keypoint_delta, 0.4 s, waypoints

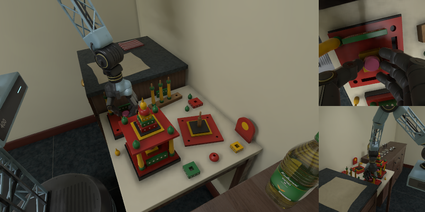R -201 532 625, 2 100 0, 99 -2 16, 35, tips 0 -30 176, 30 23 177, 0 28 178, -30 21 177. Base. Camera 1364, -4 63 77, 100 7 0

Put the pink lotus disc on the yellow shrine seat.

R500498499488501498512500502t500492500i500510500m500507500r500510500 B500500500
